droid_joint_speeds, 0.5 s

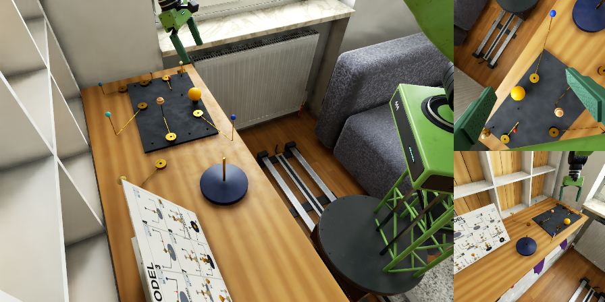R joints 7 45 90 -1 67 -1, 843 -104 300, -37 4 -93, 11 99 0, 104. Torso joints 755. Base. Camera 573 723 786, 12 -65 -75, -98 -19 1

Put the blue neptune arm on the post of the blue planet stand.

[-0.02, 0.12, 0.08, -0.14, -0.21, -0.25, 0.00, 0.000, 0.000, 0.000, 0.000]
